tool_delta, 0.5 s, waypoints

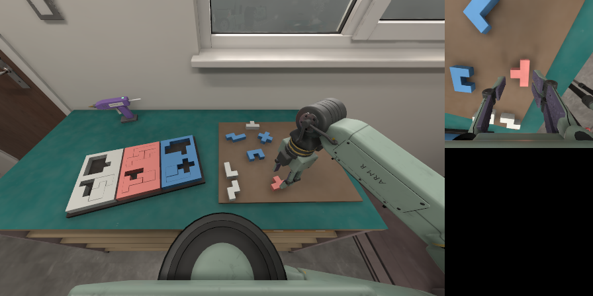R 201 444 251, -1 100 1, 34 1 -94, 51. Base. Head 0 50. Camera 517, 0 77 64, 100 0 0

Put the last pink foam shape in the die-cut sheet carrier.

R503501534499501500500 B500500500 E501500
